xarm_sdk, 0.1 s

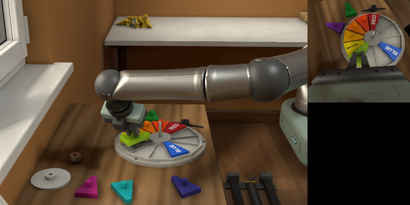R 586 87 66, -19 -56 -81, -95 32 0, 13. Base. Camera 500 1226 603, 2 -93 -37, -100 -3 0
arm.set_servo_cartesian([586.5, 86.6, 66.0, -180.0, -36.1, -108.7])
arm.set_gripper_position(97)
base.move(0.0, 0.0, 0.0)

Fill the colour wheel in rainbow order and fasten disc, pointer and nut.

arm.set_servo_cartesian([586.5, 85.6, 65.0, -180.0, -36.1, -108.7])
arm.set_gripper_position(0)
